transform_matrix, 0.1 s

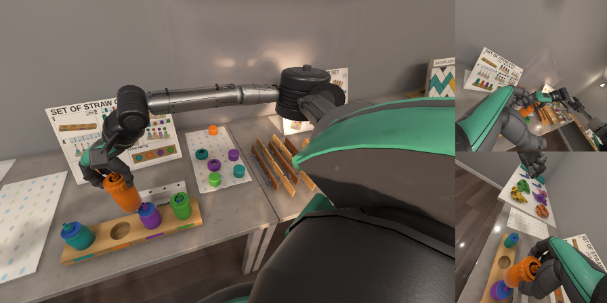R 450 -57 251, 0 1 -100, 71 70 0, 50, tips 16 11 124, 21 75 125, 4 78 125, -13 71 121, -27 88 109. L 452 196 388, -59 -80 -11, -80 59 2, 82, tips 15 2 124, 21 -95 125, 4 -95 125, -12 -95 122, -27 -94 108. Base. Head -44 42. Camera 67 -58 612, 52 -52 -68, -70 -72 1
right matrix: -0.702 0.713 -0.005 0.450 0.713 0.702 0.009 -0.057 0.009 0.003 -1.000 0.251; gripper: 0.050; thumb: 0.016 0.011 0.124; index: 0.021 0.075 0.125; middle: 0.004 0.078 0.125; ring: -0.013 0.071 0.121; little: -0.027 0.088 0.109
left matrix: -0.049 -0.804 -0.592 0.452 -0.100 0.594 -0.798 0.196 0.994 0.021 -0.110 0.388; gripper: 0.082; thumb: 0.015 0.002 0.124; index: 0.021 -0.095 0.125; middle: 0.004 -0.095 0.125; ring: -0.012 -0.095 0.122; little: -0.027 -0.094 0.108
base: 0.000 0.000 0.000
head: -0.773 0.741

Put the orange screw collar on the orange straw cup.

right matrix: -0.711 0.704 -0.005 0.450 0.704 0.711 0.008 -0.057 0.009 0.003 -1.000 0.252; gripper: 0.035; thumb: 0.016 0.034 0.121; index: 0.020 0.063 0.123; middle: 0.004 0.069 0.123; ring: -0.012 0.069 0.121; little: -0.028 0.090 0.109
left matrix: -0.048 -0.804 -0.593 0.452 -0.100 0.594 -0.798 0.196 0.994 0.021 -0.110 0.388; little: -0.027 -0.097 0.106
head: -0.771 0.741
